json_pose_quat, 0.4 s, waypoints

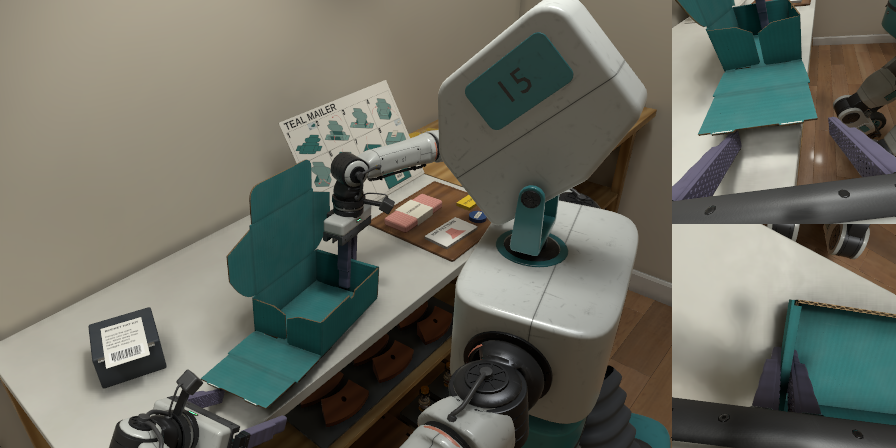R 471 -134 827, 0 13 -99, 0 99 13, 9. L 444 261 828, 1 -82 -58, -100 -1 0, 120. Base. Camera -58 747 1606, 45 -72 -52, -86 -50 -5
{"right": {"position": [0.471, -0.134, 0.827], "rotation": [0.000, 0.001, -0.998, -0.064], "gripper": 0.009}, "left": {"position": [0.444, 0.261, 0.828], "rotation": [0.323, 0.631, -0.626, 0.327], "gripper": 0.120}, "base": [0.000, 0.000, 0.000]}

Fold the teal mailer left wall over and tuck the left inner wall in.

{"right": {"position": [0.471, -0.132, 0.825], "rotation": [0.001, 0.001, -1.000, -0.015], "gripper": 0.000}, "left": {"position": [0.444, 0.223, 0.874], "rotation": [0.287, 0.649, -0.642, 0.290]}}
